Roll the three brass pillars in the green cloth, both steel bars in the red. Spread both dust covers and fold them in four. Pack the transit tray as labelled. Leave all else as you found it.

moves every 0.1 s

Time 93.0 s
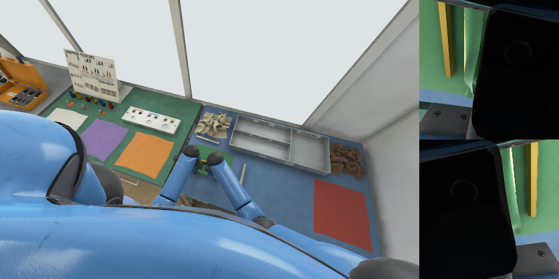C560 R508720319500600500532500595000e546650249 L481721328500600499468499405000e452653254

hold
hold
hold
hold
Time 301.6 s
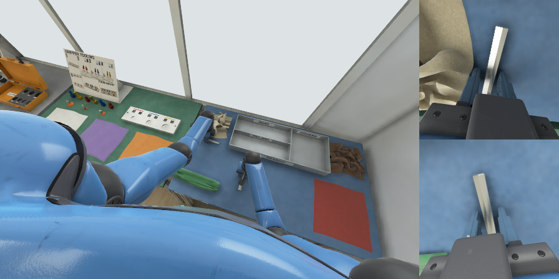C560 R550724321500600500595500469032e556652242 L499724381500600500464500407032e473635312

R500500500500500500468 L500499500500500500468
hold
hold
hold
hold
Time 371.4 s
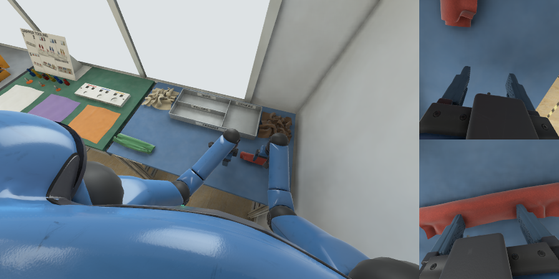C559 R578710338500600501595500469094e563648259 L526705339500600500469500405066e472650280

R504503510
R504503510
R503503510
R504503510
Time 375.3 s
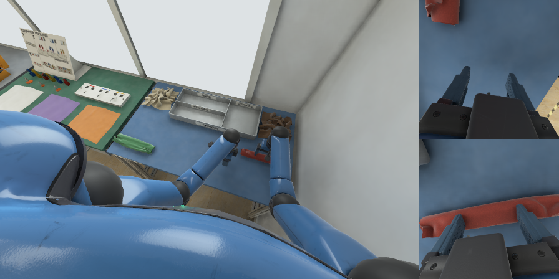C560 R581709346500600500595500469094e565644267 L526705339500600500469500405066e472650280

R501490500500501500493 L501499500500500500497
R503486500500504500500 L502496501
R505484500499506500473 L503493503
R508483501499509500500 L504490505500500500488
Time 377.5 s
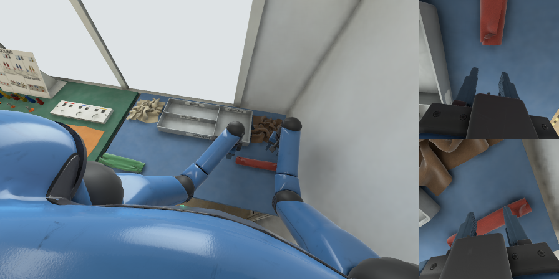C560 R588696347500600499584500445049e568643270 L530698343500600500469500405040e476647284

B531518468
B529516471
B525514475
B520512479
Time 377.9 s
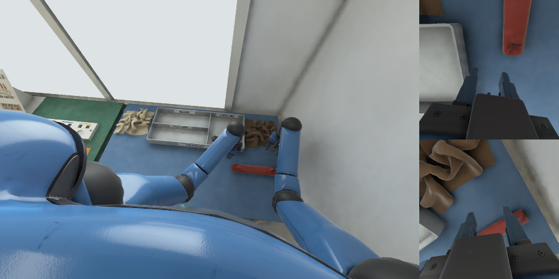C560 R588696347500600499584500445049e568643269 L530698343500600500469500405040e476647284

B515509485
B509506491
hold
hold
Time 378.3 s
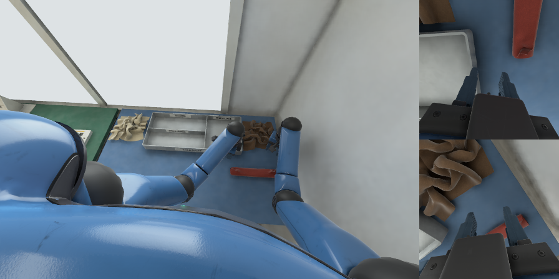C560 R588696347500600499584500445049e568643269 L530698343500600500469500405040e476647284

hold
hold
hold
hold
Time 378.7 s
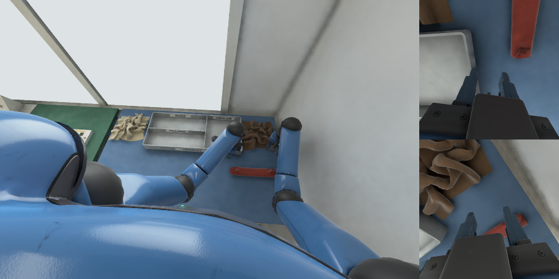C559 R588696347500600500584500445049e568643270 L530698343500600500469500405040e476647285

hold
R500498499e500504500 L500499499e500504500
R500498499e500509501 L500498499e501509501
Re500513502 Le501513502
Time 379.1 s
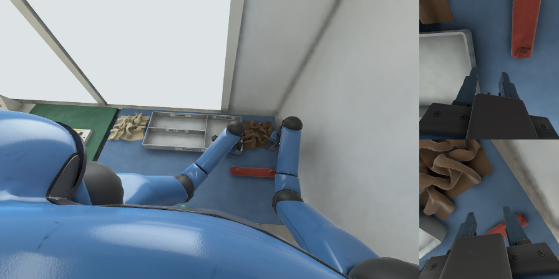C559 R588693347500600500584500445049e568643270 L530696343500600500469500405040e476647285

Re501514502 Le502514502
R500500501e501513502 Le502514502
Re501511502 L500500501e502511502
R500500500 L500501500e501507501
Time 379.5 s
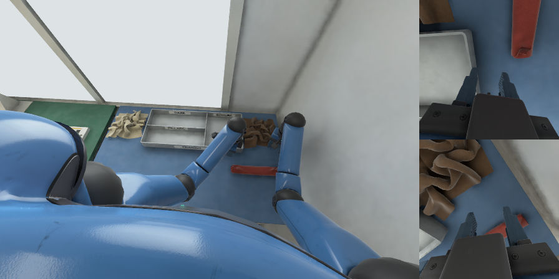C560 R588687347500600500584500445049e568642271 L530690343500600500469500405040e477647285

L500500499
hold
hold
hold
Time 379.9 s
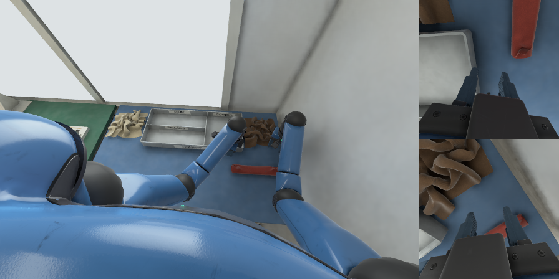C559 R588687347500600500584500445049e568642271 L530689343500600500469500405040e477647285

hold
R500500501500502500500 L502500502
R501501502500504500500 L505500503500499500500
R503501504500508500500 L509500506500497500500
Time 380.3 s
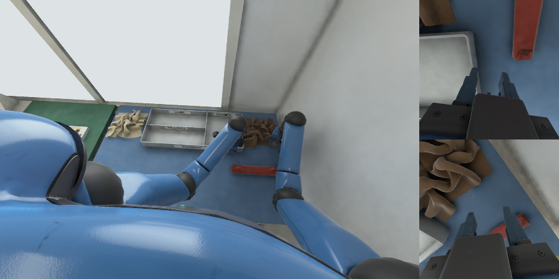C560 R588687348500600499581500442049e568642272 L531689344500600500470500405040e478646286

R504502506500512500494 L513500509500496500500
R505503508500514500500 L517499511500496500500
R505503509500516500500 L519500512500495500496
R506502509500517500500 L520500513500495500500
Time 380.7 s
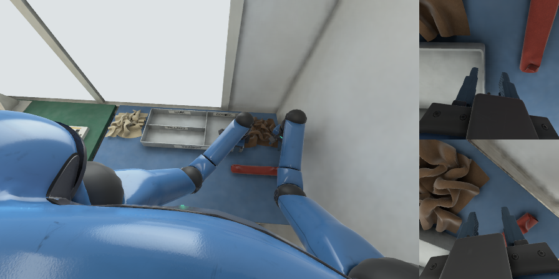C560 R590688351500600499566500425043e570640275 L539689349499600500477499403039e483643291

R506503509501517500494 L520499513500495499492
R505503509501517500500 L519499513501495499500
R505503508500518500494 L519500513501495500500
R505502509500518500500 L519500512500495500500
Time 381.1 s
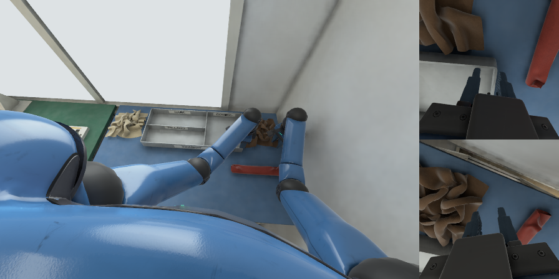C559 R593690355500600500543500410032e571638278 L547689355500600500484500401032e491637297

R506502510500517499500 L518500512500495500500
R506503510500517499500 L516501512500496499500
R506502509500517500500 L514501511500497499500
R506502509501517500500 L511502510501497500500
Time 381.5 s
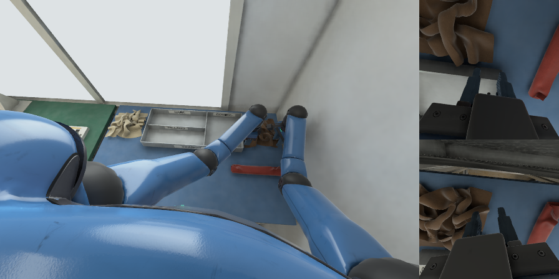C560 R595691360500600499518499402032e573634282 L554690360500600500490500400032e497631303

R506501509501517500500 L509503508501498500500
R506501508500515500500 L507504507500499500500
R505501508500513500500 L506503506500499500500
R504501505500509500500 L504502505
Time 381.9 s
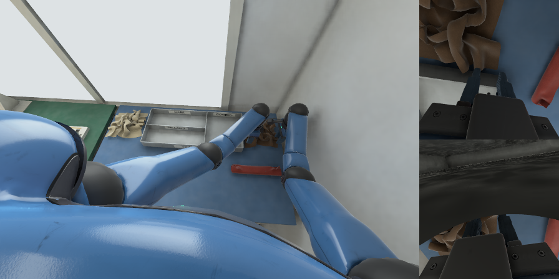C560 R598692363500600500496500400032e575631287 L557692363499600500492500400032e501625307

R502500503500505500500 L502501503
L501500501
hold
hold
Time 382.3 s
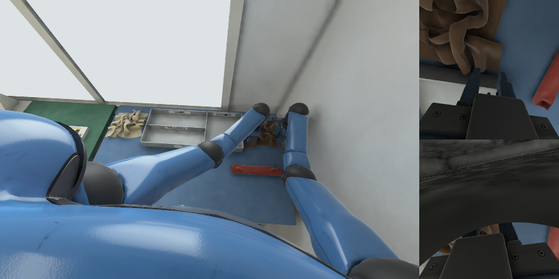C560 R598692364500600499493499400032e575630288 L558692364500600500492500400032e501624308

hold
R500500500
R500505500e500506499 L500505500e499506500
R500512500e500513499 L500512500e499513500
R500517500e500518499 L500517500500499500500e499518500
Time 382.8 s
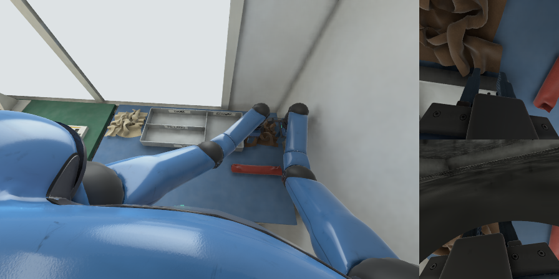C559 R598692364500600500493500400032e575630288 L558692364500600500492500400032e501624308

R500516500e500517499 L500516500e499517500
R500510500e500511499 L500510500e499511500
R500503500
hold
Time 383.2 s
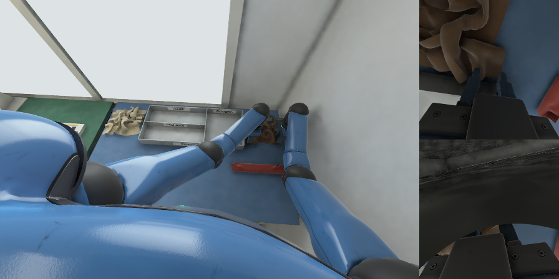C560 R598692364500600499493499400032e575630287 L558692363500600500493500400032e501624307

hold
hold
hold
hold
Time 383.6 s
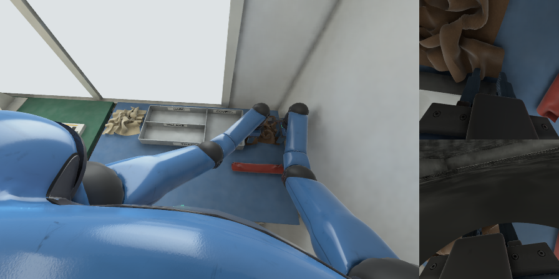C560 R598692364500600499493499400032e575630288 L558692364500600500493500400032e501624307

hold
hold
hold
R500501500 L500501499
R500503500 L500503499
